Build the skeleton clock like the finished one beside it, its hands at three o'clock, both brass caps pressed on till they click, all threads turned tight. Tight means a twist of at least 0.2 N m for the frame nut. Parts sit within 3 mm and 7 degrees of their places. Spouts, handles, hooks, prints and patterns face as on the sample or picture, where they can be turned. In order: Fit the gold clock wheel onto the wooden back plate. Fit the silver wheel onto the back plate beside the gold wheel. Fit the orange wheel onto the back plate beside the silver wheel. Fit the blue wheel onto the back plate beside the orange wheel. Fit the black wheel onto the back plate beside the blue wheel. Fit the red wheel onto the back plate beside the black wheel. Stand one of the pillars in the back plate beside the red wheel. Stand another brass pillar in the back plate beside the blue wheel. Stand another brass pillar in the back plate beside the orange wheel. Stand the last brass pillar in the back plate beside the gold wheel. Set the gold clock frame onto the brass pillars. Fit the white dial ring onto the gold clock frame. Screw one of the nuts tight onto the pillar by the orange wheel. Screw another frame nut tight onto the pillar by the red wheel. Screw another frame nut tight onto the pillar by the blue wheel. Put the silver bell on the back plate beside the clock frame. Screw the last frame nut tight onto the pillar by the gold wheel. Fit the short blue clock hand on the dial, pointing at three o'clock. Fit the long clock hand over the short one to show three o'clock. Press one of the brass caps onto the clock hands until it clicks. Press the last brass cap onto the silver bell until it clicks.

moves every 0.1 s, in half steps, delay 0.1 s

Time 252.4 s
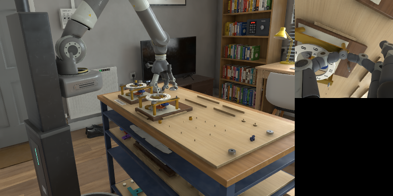C517 R517586569499600500566500575018t500477659i530596676m500518660r470605672e466439536

R502500499500536500500
R500500500500522500500
R499500503500508500500
hold
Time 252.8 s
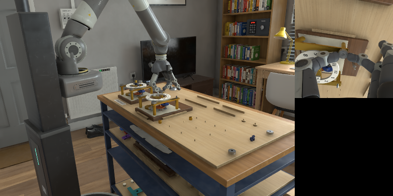C517 R517586568499600500581500559017t500477659i530595676m500518660r470605672e465439537

hold
Rt500510495m500486493r500502499
Rt500500499m500499500r500501500
Rt500498500m500501500
Rt500497500m500503500
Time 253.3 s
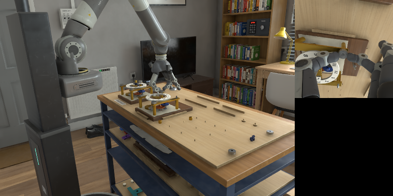C517 R517586569499600500581500558017t500477659i530595676m500517660r470606672e465439538

R500500500t500496500m500505500
Rt500493500i500508496m500509500r500506496
Rt500492500i500517491m500511500r500512491
Ri500517490r500510493
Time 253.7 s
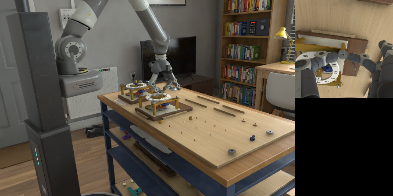C517 R517586569499600500582500558025t500473658i530596676m500522660r470605672e465439538

Ri500516489r500514489
Rt500499500i500512491
Ri500512491r500508493
Ri500508493r500505496
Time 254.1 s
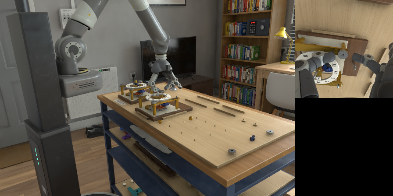C517 R517586569499600500582500558040t500467658i530616664m500530660r470616665e465439538

R500492500i500505496r500505496
R499476498r500504497
R506464482r500505496
R516456457r500504496
